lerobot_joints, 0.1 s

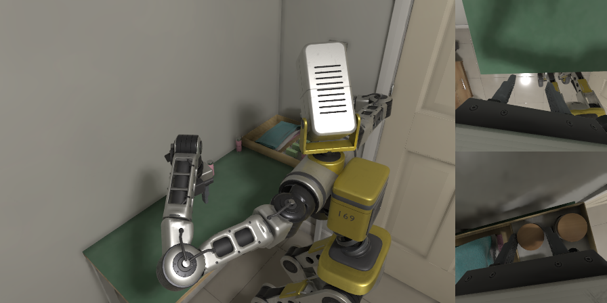R joints 96 98 -101 107 -115 92 -73, 302 -576 60, -5 -40 -91, -99 13 0, 56. L joints 107 74 -70 126 113 -111 38, 307 288 243, 8 -3 -100, -33 -94 0, 61. Torso joints 292. Base. Camera -216 758 886, 52 -64 -56, -80 -60 -6
{"right_j1.pos": 95.5, "right_j2.pos": 98.3, "right_j3.pos": -101.4, "right_j4.pos": 107.5, "right_j5.pos": -115.2, "right_j6.pos": 91.8, "right_j7.pos": -72.7, "right_grip.pos": 51, "left_j1.pos": 106.8, "left_j2.pos": 74.3, "left_j3.pos": -70.3, "left_j4.pos": 126.2, "left_j5.pos": 113.5, "left_j6.pos": -111.5, "left_j7.pos": 38.0, "left_grip.pos": 56, "t1.pos": 291.7, "forward.pos": 0.0, "left.pos": 0.0, "turn_left.pos": 0.0}

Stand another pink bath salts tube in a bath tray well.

{"right_j1.pos": 96.1, "right_j2.pos": 98.3, "right_j3.pos": -99.8, "right_j4.pos": 107.9, "right_j5.pos": -114.7, "right_j6.pos": 93.9, "right_j7.pos": -73.1, "right_grip.pos": 51, "left_j1.pos": 106.8, "left_j2.pos": 74.3, "left_j3.pos": -70.3, "left_j4.pos": 126.2, "left_j5.pos": 113.5, "left_j6.pos": -111.5, "left_j7.pos": 38.0, "left_grip.pos": 56, "t1.pos": 291.7, "forward.pos": 0.0, "left.pos": 0.0, "turn_left.pos": 0.0}
